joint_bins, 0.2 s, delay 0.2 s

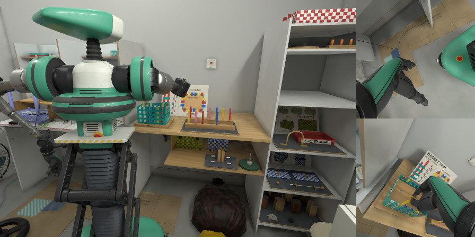R joints 75 37 -58 111 40 -104 71, 531 -120 1071, 7 0 -100, 96 -29 6, 0, tips 15 39 124, 16 56 125, 7 46 62, -10 43 56, -22 41 51. L joints 57 83 -125 113 -159 30 -106, 146 365 639, -50 2 -87, -87 0 50, 96, tips 15 12 123, 21 -106 124, 4 -106 125, -13 -107 122, -28 -104 102. Torso joints 279. Base. Camera -808 -331 1281, 95 -3 -30, -3 -100 0

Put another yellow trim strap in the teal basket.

126 128 127 127 126 131 128 0 128 128 128 128 128 128 128 128 128 128 128 128 128 128 128 128 128 128 128 128 128 128 255 128 128 128 128 128 128 128 128 128 128 128 128 128 128 128 128 128 128 128
